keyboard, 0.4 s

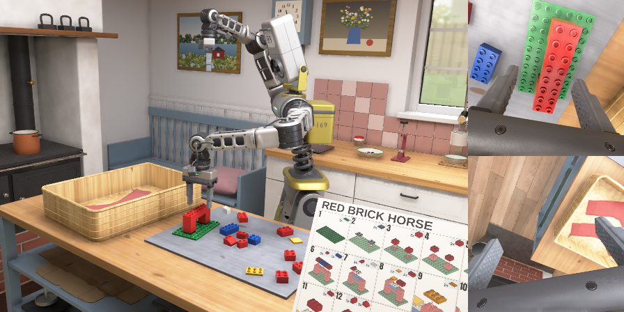R -105 82 1854, 0 100 0, 5 0 -100, 110. L -101 509 1370, 0 100 0, -89 0 45, 64. Base. Camera 618, 1 24 97, 100 -3 0

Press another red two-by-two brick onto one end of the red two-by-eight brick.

L> d72 r5 s48 q7
